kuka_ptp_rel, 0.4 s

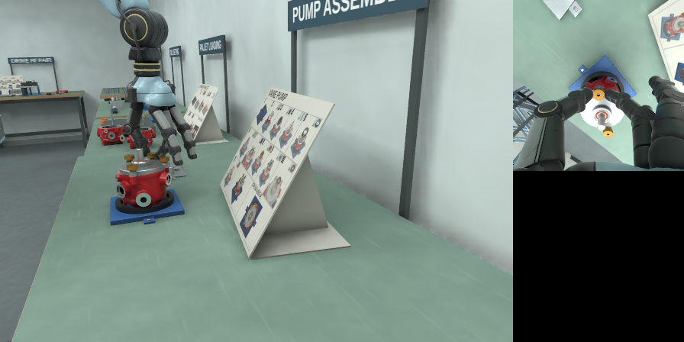R joints -9 23 -30 127 21 38 12, 527 -132 132, -3 4 -100, 66 -75 -6, 19, tips 0 -22 175, 30 95 176, 0 21 178, -30 95 176. Torso joints 528. Base. Camera 378 -1063 338, 40 87 -28, 91 -42 -2

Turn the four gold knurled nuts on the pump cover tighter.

PTP_REL {A1 0.15, A2 0.03, A3 0.19, A4 -0.01, A5 0.15, A6 0.01, A7 -0.40}
GRIP(27.3)
SET_thumb({thumb_x 0.0, thumb_y -4.8, thumb_z 0.5})
SET_middle({middle_x 0.0, middle_y 5.2, middle_z -0.1})
